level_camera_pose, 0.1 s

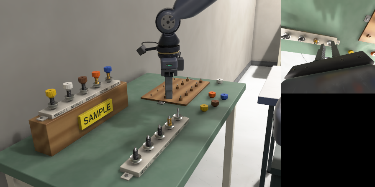R 73 300 804, 0 100 0, 6 0 100, 22. Base. Camera 410, -2 35 94, 100 5 0
R518575451500600500506500600022 B500500500

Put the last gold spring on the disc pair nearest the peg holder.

R519577464500600500499500600022
